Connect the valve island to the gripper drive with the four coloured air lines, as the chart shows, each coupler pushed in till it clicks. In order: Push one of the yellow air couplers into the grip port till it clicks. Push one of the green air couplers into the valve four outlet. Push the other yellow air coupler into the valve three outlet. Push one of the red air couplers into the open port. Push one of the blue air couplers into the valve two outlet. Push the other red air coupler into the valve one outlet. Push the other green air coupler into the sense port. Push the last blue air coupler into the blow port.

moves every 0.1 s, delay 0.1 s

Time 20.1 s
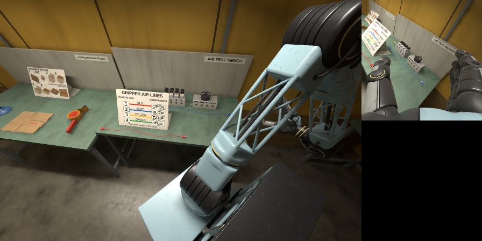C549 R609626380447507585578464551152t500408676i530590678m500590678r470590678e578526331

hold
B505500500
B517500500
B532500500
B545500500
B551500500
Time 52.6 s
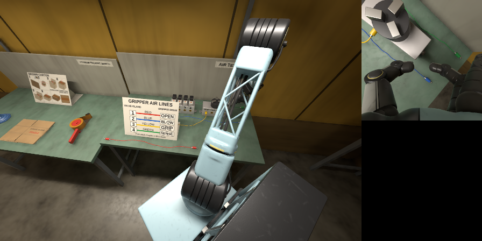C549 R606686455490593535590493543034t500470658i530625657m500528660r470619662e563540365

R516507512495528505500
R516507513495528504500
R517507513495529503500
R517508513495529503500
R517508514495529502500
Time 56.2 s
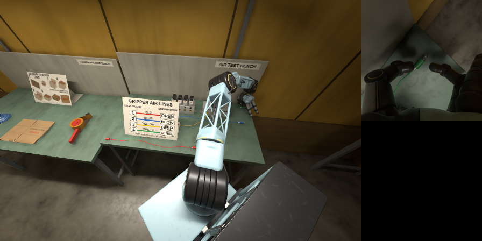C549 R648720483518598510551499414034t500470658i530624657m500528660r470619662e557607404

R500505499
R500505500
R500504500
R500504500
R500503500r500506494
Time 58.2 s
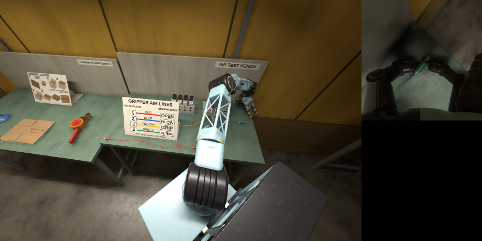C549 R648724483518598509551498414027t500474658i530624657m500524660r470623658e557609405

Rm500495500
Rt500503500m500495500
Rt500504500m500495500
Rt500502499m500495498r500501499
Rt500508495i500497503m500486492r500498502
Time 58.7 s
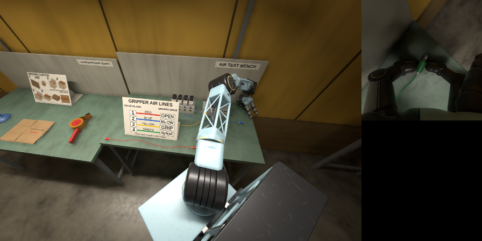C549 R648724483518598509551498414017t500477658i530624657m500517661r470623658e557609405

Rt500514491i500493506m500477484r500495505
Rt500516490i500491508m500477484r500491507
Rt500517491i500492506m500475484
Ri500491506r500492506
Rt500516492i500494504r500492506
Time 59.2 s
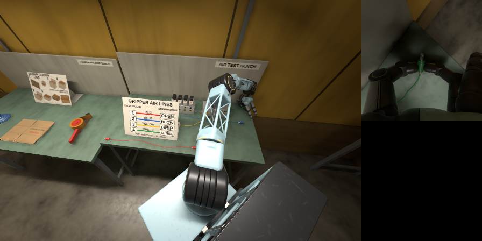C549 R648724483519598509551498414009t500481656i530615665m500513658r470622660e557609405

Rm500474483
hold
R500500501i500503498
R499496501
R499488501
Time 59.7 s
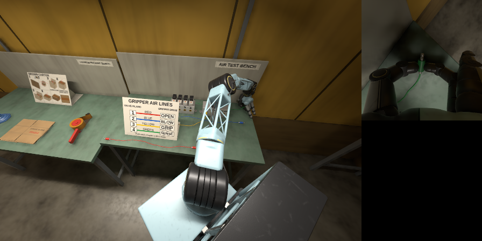C549 R648724482519598509551498414009t500482656i530604673m500514659r470620661e557609405

R501476497r500492506
R504465492t500512494i500503498m500478486r500492505
R507454488t500509496i500501499m500482490r500492505
R509449487t500506498m500488494r500492505
R512447488t500507497i500503498m500486492r500492505
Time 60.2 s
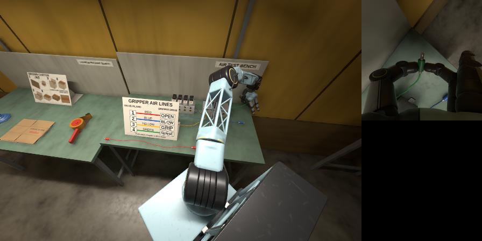C549 R650706479518598510551499414009t500481657i530602674m500513659r470608669e556597402

R514448489t500509495i500506496m500484490r500492505
R515450491t500511494m500481488r500492504
R516452492t500513493i500506496m500478486
R516454493500499500500t500515492m500476484e507485492
R515455494500498500500t500513493m500479486r500497501e507487492
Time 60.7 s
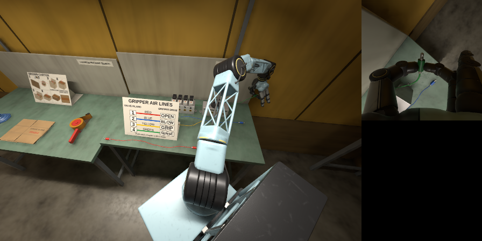C549 R659677474518598511552500414009t500481657i530602674m500513659r470596676e558581396

R514456494500498499500t500509495i500505497m500483490r500495502e509486491
R516457493500498499500t500506497m500487493r500496501
R516458494500498499500m500488493r500499501
R515459495501497500500i500503498r500501500
R515459495502497499500
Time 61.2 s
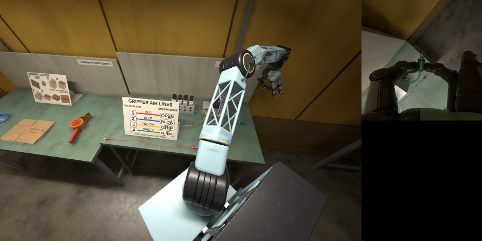C549 R666656471519597512555499416009t500481657i530606672m500513660r470593677e563575391

R515460494502497499500t500508496m500486492r500501499
R514460494502497499500t500507497m500488493
R514461495503497499500
R515462494503497499500
R515463494504497498500
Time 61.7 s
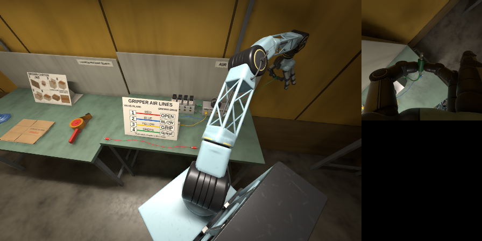C549 R675632468520596518560502420009t500481657i530605672m500513660r470594676e571567383

R516464495505496497500
R515464495505496497500
R515466494505496497500
R514471493505496497500t500507496
R511475492506497497500
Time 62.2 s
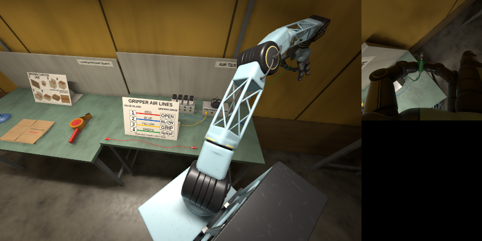C549 R683615466523593527565505425009t500481657i530605672m500513660r470594676e575562378

R508479488506497496500
R504482480506496496500e482472487
R500485473506496495500t500508496i500503498m500487492e476465482
R497489464506496495500t500510495m500484490e473459474
R493492459506495495500t500511494m500481488e471459471
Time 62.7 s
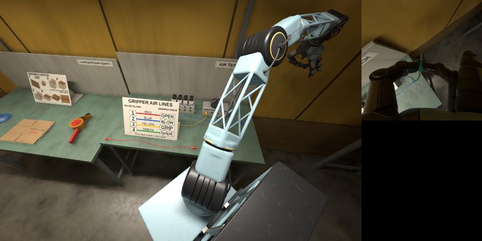C549 R686605454528587540572509431009t500481657i530605672m500513660r470594676e566544366

R491494455506495494500t500514492m500477485e472460468
R488497452505495494500t500515491m500475483
R486499448504496494500t500516490m500474481
R484501446503496494500t500518490m500472480
R482503445502495494500m500472481
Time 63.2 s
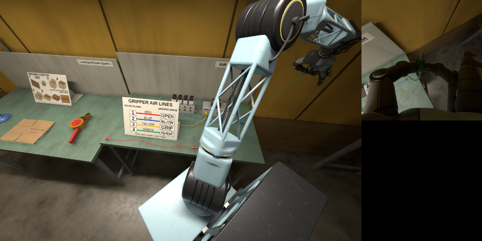C549 R680603431533579551578507438008t500482657i530605672m500513659r470594676e555526350

R480504443500495495500
R478505441498495495500
R475506445497494495500
R472509450495494496500
R467512461494495498500
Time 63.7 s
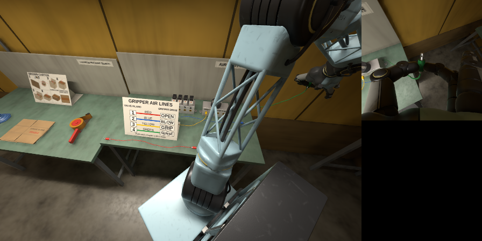C549 R668606401537575554585497447008t500482657i530606672m500513660r470594676e545511322

R462516474492495500500
R455520488491494502500
R450524498489493504500
R446526505488493504500
R445526510488494504500m500471479
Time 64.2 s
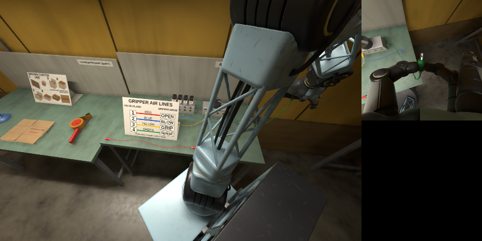C549 R644617391530583547590491458008t500482657i530606672m500514660r470594676e536506305

R446526513487495503500
R446527515487495503500
R445527516487495502500
R446527516486495501500
R445527516487495500500
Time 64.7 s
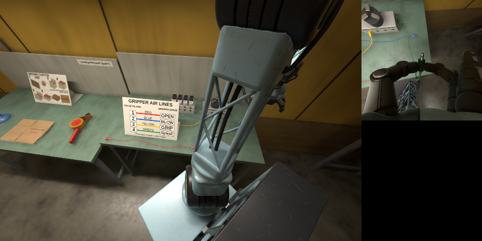C549 R614632397524593529594485470008t500482657i530606672m500513660r470594676e530505305

R445527517488496499500
R445527516489496498500
R445528516489496497500
R446528518490496496500
R446529519490496496500
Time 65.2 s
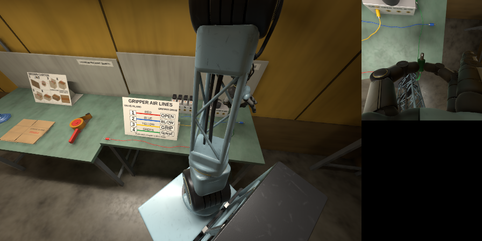C549 R581648406528596509595474482008t500482657i530606672m500513660r470594676e519509321

R447530519491496497500
R449532521492496497500
R452535524493497497500
R456537527494497497500t500516492m500472480
R460539529495497498500t500514493i500502499m500474482
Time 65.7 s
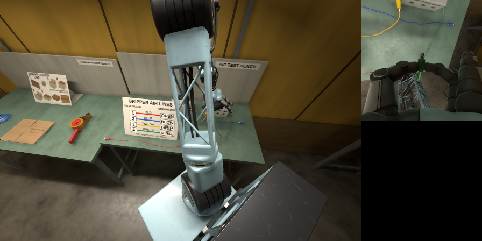C549 R557664416534594498594466492008t500482657i530606672m500513660r470594676e504517338

R463541531496497499500
R465543532498497499500t500516491m500472480
R466543531m500471479
R466544528
R466545525
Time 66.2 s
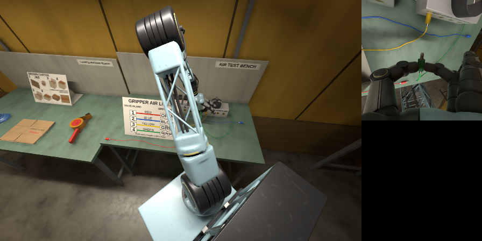C549 R535690433537593493593463498008t500482657i530607671m500513660r470594676e485539365

R466544519
R467541512
R472534505
R477527500
R484518498
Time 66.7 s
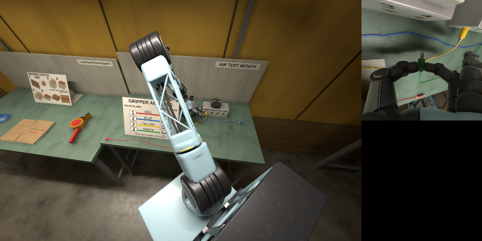C549 R520709439537593494593463498008t500482657i530607671m500513660r470594676e475553373

R491511497m500472480
R496505499t500514492m500474482
Rt500511494i500499501m500479486r500497502
Rt500508496i500498501m500484490r500495502
Rt500507497i500499501m500485491r500498501
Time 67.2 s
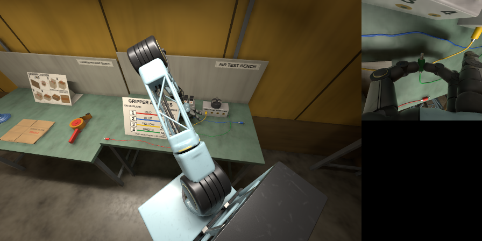C549 R517714438536593494593463498008t500482658i530607671m500513660r470593677e472557374

Ri500501499r500501500
hold
hold
R501500504501500500500i500498501r500501499
R503500510502501500500
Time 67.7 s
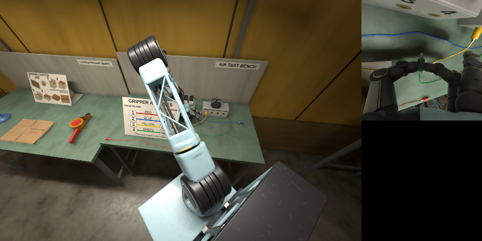C549 R517714439536593495593464497008t500481658i530606671m500513660r470593677e472557375

R504500512503501499500i500496502
R504500512503500499500
R503500512503500499500i500497501r500501500
R504500512504500500500i500497501
R504500512504500500500i500496502
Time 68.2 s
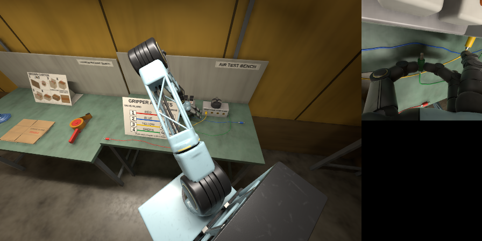C549 R519714445537593499593463495008t500481658i530601674m500513660r470594676e471559376

R504499511503501499500i500495502
R503500512503501499500
R503500512503500500500
R503500512502500500500
R503500512
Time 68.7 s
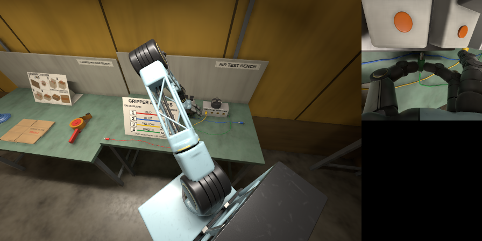C549 R521714452538593504592463492008t500481658i530595676m500513660r470595676e471561377

R502500510
R502500508
R501499507
R500500507
R500500507
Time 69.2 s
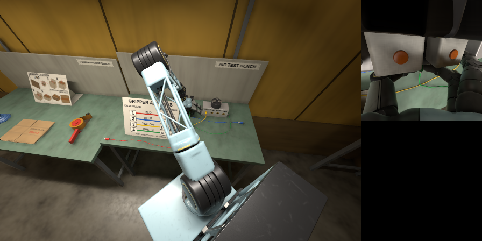C549 R522714457538592504592462492009t500481658i530595676m500513660r470595676e473564380

R500500508t500510495m500482489
Rt500512494m500480487
Rt500514492m500477484
R500499503t500515491m500475482
Rt500517490m500472479
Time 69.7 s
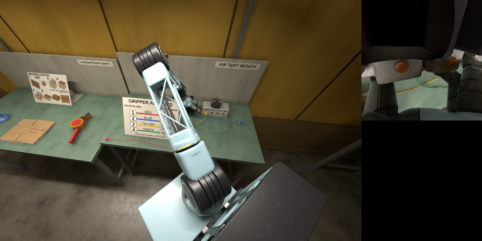C549 R522714458538592504592462492008t500482658i530595676m500513660r470595676e473564381

Rm500471479
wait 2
R499500501
R499500500t500513493m500477485
Rt500505498m500491496
Rt500499500m500499500
Rm500501500
R500500500t500499499
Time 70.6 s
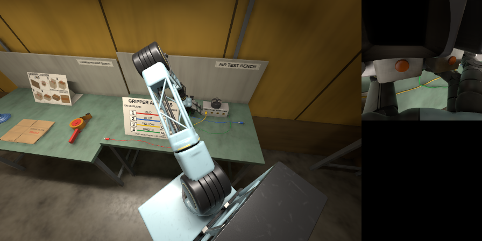C549 R522714458538592504592463492010t500481658i530595676m500514661r470595676e473564380

Rt500499499m500500499
Rt500498499m500501499
Rt500498500
R500500498
R499500491t500501500
R498500485t500503501i500530481m500498500r500530480
R498501485t500506500m500495500
R500503489m500499500
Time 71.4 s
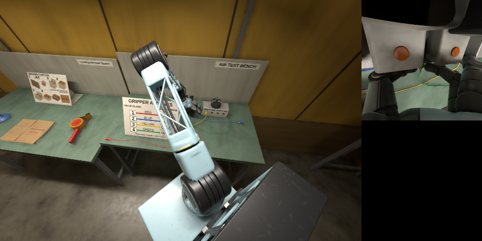C549 R520714454538593505592463492013t500480658i530603673m500516661r470610668e471562378

Rt500505500
Rt500504500
R501500502t500504500
R500499505t500499500m500499500
R502499507t500504496i500499500m500489494r500498502e505501503
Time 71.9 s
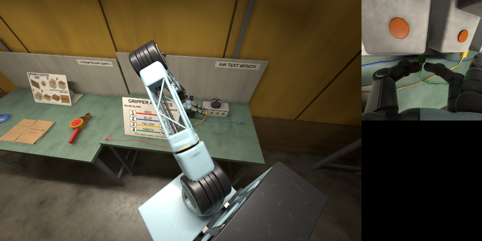C549 R521715452538592504592463492005t500486658i530623658m500515660r470624657e471562378

R502499507t500511492i500496503m500479487r500495504e505501504
R501499509t500516489i500493506m500474482r500493506e504502504
R501500511t500517489i500491507m500475483r500492506
Ri500490508r500492506
Rt500517490r500492506
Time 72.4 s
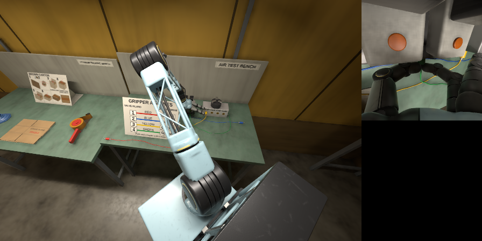C549 R521715454539592504592462489000t500487656i530621661m500510658r470618662e471563380

R501500508i500491507m500474482r500492505
Rt500517489i500489508r500492505
Rt500518489i500489508r500492505
Ri500489508m500474481r500492504
R500501507m500473481r500492504
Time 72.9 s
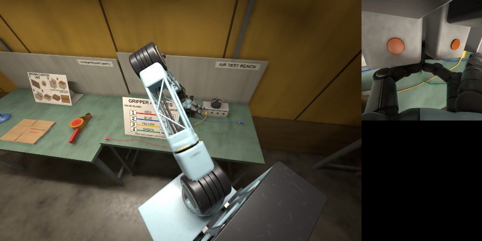C549 R522714455540592504591461488000t500487657i530616664m500509659r470606670e470564379

R500501503r500493504
R499501499i500497502m500474481
R499501499t500512492i500499501m500481487r500505498
Rt500501497i500510492m500496495r500518489
Rt500494500i500507495m500507500r500524485
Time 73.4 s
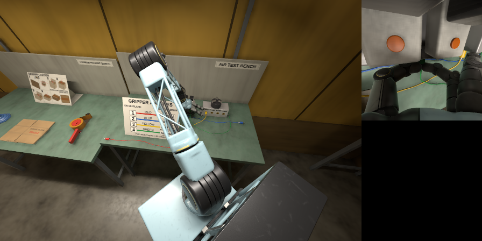C549 R521714454539592505592462488000t500488658i530613667m500509660r470598675e470563378

Rt500492501i500513488m500509501r500519487
Rt500492502i500509492m500509502r500512491
Rt500496501i500509492m500504501
Rt500499500i500507494
R501498501i500507494
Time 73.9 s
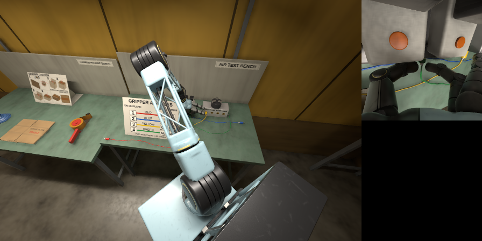C549 R521715454538592504592463490015t500480658i530622659m500518660r470624658e472563379

R500494498
R499490494i500499501m500499500
R497482492i500498502
R497475492i500498502
R495472496499499500500
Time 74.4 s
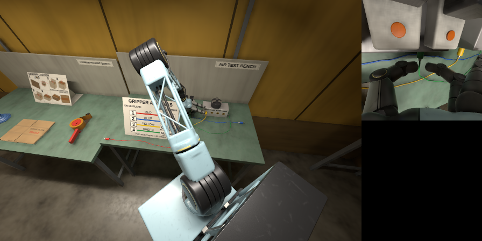C549 R521710452538592504592463492014t500480658i530627655m500518660r470624658e472559376

R494474502499497500500t500498500i500499501m500502500
R494480506498495499500t500495500m500505500
R494484506497493499500t500492500m500509500
R494486505497489500500t500493500
R494486505496485500500
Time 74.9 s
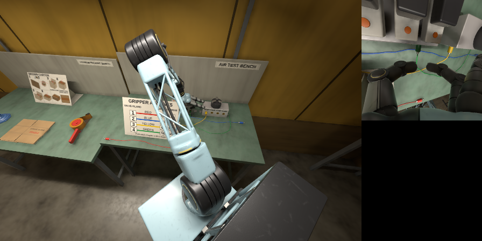C549 R518698453538592505592462500023t500476658i530625657m500522660r470624658e473551370

R492484506495480499500
R490483507495476499500e514485492
R489483507495473499500e516483491
R490485507496471498500e514485491
R489487508497471497500e511486491
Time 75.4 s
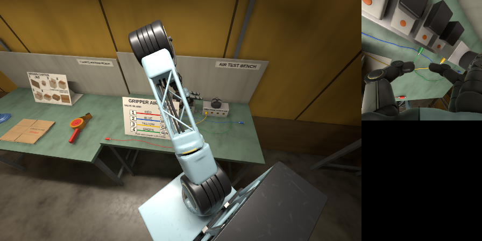C549 R512688457536593513582463544032t500472658i530625657m500527660r470624658e480542365

R488488508498471496500
R489489509498471496500
R491491509498472495500
R491492509499472494500
R490493509499471493500
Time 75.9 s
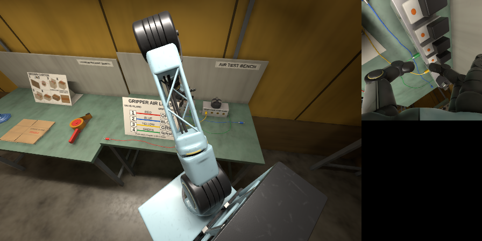C549 R506683462532591527542460581032t500471658i530625657m500527660r470624658e484536361

R490493509499472493500
R491494510499473492500
R491495510499472490500
R490496510499472490500
R491496510498473489500
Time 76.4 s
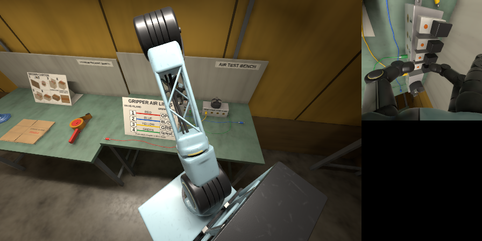C549 R501680467528587540493460591032t500471658i530625657m500527660r470624658e485535359

R492496510497474488500
R491496510497474488500e506500502
R491496510496474487500
R492496510495475487500
R490497510495475487500
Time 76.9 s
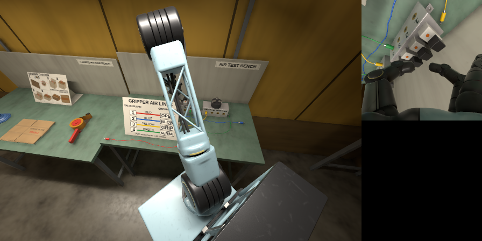C549 R497677472524584548441473576032t500471658i530625657m500527660r470624658e488534360

R491497509494475486500
R492497508493475486500
R492497509492476486500
R492498508490476487500
R490499508489476487500
